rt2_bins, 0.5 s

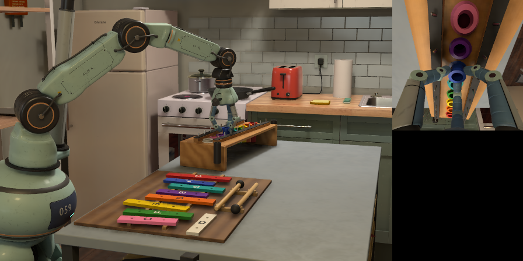R 439 468 111, 3 9 -100, -83 55 2, 28, tips 0 -24 146, 18 11 146, -19 10 146. Base. Camera 995 -1483 483, -32 93 -19, 95 32 -1

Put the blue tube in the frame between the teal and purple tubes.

0 128 128 123 128 128 128 231 127 123 130 134 132 132 123 131 130 128 128 128
